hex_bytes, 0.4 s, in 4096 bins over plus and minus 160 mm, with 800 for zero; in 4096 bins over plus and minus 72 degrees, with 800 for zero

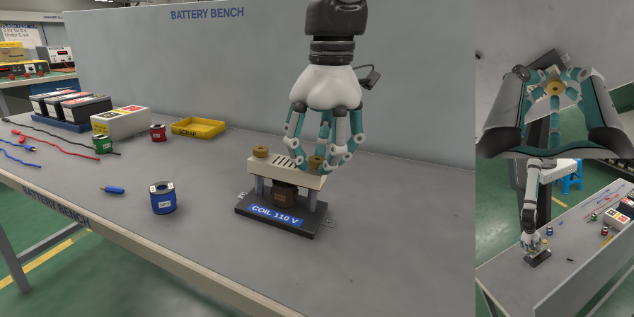R 130 188 402, 0 100 0, -44 0 -90, 40, tips 0 -28 146, 27 -9 147, 16 23 147, -16 23 146, -27 -9 147. Base. Camera 1128, 0 42 91, 100 1 0

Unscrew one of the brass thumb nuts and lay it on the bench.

8048017FF7FE7FCC47BEB800800800800800800800800800800800800800800800800800800
